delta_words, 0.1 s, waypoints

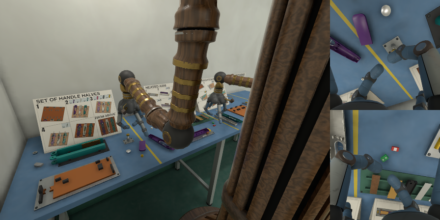R 380 468 1020, 0 100 0, -100 0 3, 22, tips 0 -21 163, 143 0 161, 0 21 163, -146 0 157. L -189 430 757, 1 100 0, -72 0 -69, 18, tips 0 19 163, 146 0 158, 0 -18 163, -142 0 161. Base. Camera 1339, 1 39 92, 100 -2 0

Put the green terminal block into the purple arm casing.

R down 23 open 1t500499500i504500496m500500499r500500500 L right 0 tipaway 0 open 1t500501500i500500500m500499500r496500496 B500500500
